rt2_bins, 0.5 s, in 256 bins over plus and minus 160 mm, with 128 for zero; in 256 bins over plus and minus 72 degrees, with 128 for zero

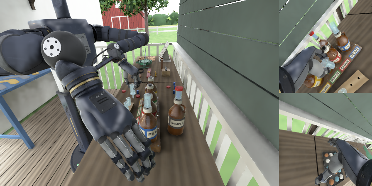R 631 -440 347, 0 0 -100, 95 -30 0, 96, tips 15 -26 115, 21 120 115, 4 120 116, -13 121 113, -28 116 93. L 438 -10 265, 0 0 -100, -100 6 0, 24, tips 15 -28 124, 24 -66 125, 6 -67 125, -10 -43 56, -22 -41 51. Base. Camera 753 -597 583, -37 80 -48, 92 39 -6

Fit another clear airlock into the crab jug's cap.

0 128 128 128 128 128 128 0 128 128 128 128 128 128 128 128 128 128 128 128 128 128 128 198 122 181 128 128 128 231 128 128 128 128 128 128 128 128 128 128 128 128 128 128 128 128 128 128
